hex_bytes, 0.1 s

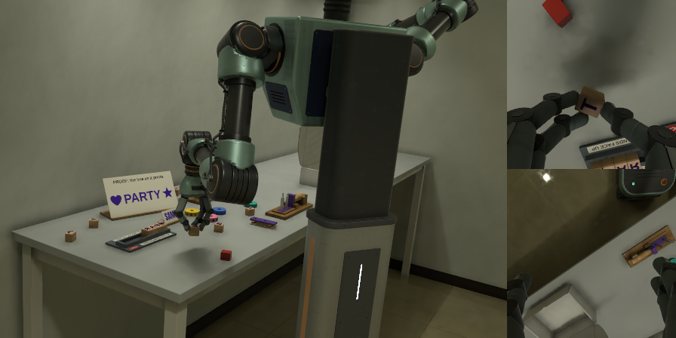R 438 188 1970, 0 100 0, -90 0 -44, 126, tips 0 -75 146, 12 74 147, -12 74 147. L -130 513 1482, 1 100 -1, -79 0 -61, 16, tips 0 17 144, 12 -20 147, -12 -10 144. Base. Camera 1346, 2 22 97, 100 -8 0

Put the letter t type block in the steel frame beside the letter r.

8008008008008008000008008008008008008008008008007848517CE7F282F5F0FFF800800800800800800800800800800800800
